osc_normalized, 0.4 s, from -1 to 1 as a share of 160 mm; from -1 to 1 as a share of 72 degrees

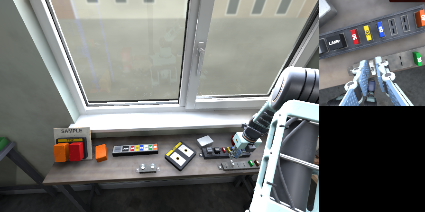R 543 -154 85, 11 4 -99, 27 -96 -1, 16. Base. Camera 5 154 777, 78 17 -60, 22 -98 0

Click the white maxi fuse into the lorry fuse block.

[-0.079, 0.020, -0.166, -0.022, 0.063, -0.001, 0.77, 0.000, 0.000, 0.000]
